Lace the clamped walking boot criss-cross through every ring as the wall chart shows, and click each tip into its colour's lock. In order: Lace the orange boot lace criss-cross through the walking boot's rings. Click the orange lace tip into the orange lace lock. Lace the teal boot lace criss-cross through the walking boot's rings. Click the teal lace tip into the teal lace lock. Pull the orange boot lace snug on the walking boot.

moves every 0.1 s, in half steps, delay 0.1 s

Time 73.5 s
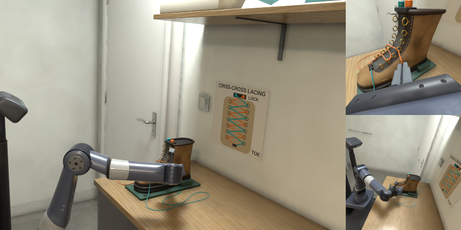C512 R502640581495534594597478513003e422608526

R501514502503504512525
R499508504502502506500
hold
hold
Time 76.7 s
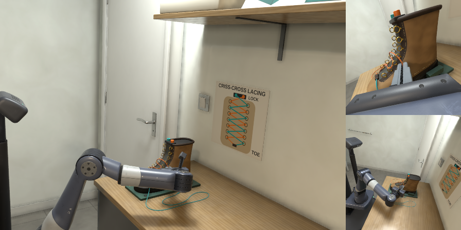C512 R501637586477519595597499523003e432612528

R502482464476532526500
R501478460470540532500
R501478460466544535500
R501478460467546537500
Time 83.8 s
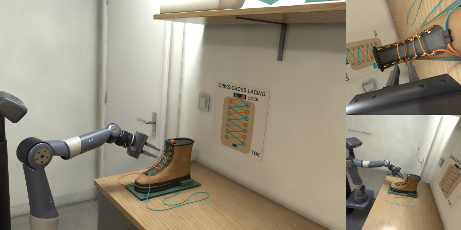C512 R490625602588542521463590476026e387602523

R518512518477556484500
R518510513479554483500
R519508507482548487500
R518506497487536489500
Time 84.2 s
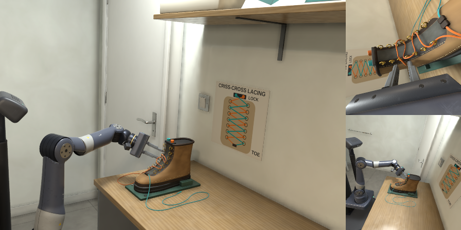C512 R494627605593533483464590476026e397603539

R517506493490524493474
R510502491494512495500
hold
R503498497500500500500
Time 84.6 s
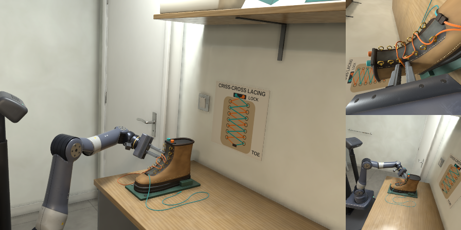C512 R496628605590527467464590476006e403606550

R501500498
hold
hold
hold
R497504503491498507500
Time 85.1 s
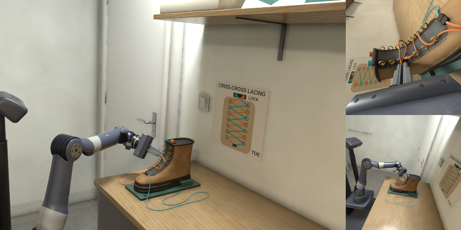C512 R496627605590527467464590476004e403607551

R492508509479494512500
R484518511466490518500
R476528509455488523500
R471538508451488525500
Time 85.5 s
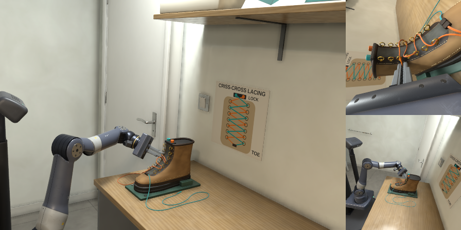C512 R495629606590528466459582461004e403607552

R472540504451488525500
R477538498451488525500
R479538498453488524500
R485536498457488523500
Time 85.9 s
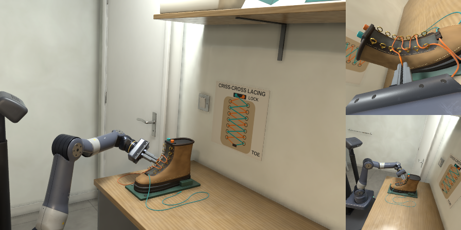C512 R489638607587532462451548428003e402608555

R491532498460490520500
R498524499471492515500
R504516499482494509525
R503508497491498505500
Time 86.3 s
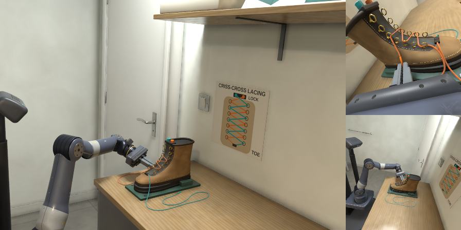C512 R487644608585533459452521415003e403608556

R501504498
hold
hold
hold
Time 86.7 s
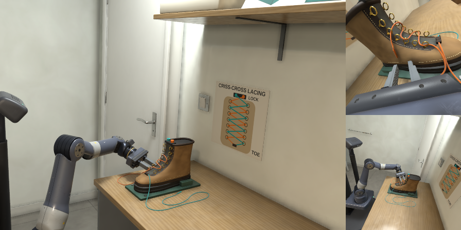C512 R487645607585533459452518414028e403609557

R501496498
R503484497
R507474496
R505480494
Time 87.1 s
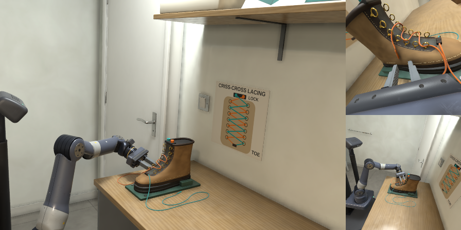C512 R488643607585533459452518414028e403608556

hold
R499498498
hold
R501496498500500500494
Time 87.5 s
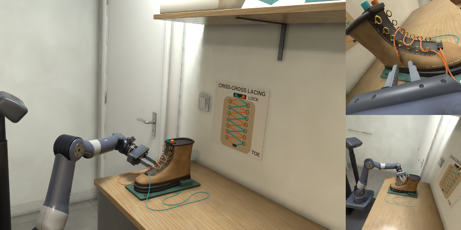C512 R488642607585533459452518414028e403608556

R505486494494506495500
R510474491488512489500
R516466489483516484500
R516462485480516483500
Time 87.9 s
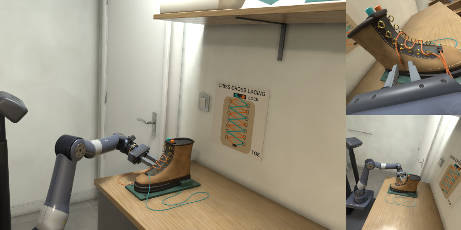C512 R490638606584526452447516416023e406610560

R515468487483514486500
R511474488488512489500
R506484492
hold
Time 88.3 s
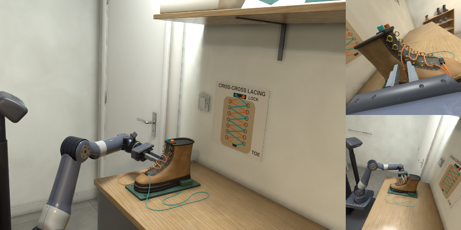C512 R493632604580512442441512421022e408612564

R501498498499500498500
hold
hold
hold
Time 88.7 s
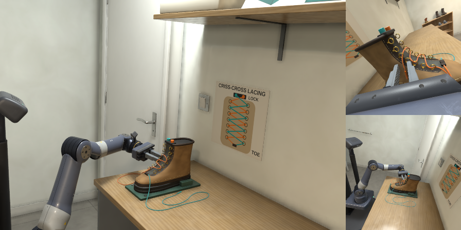C512 R493631604580511442441512421022e408612564

hold
hold
R501498496
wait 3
R501502496500500500492
R504504493
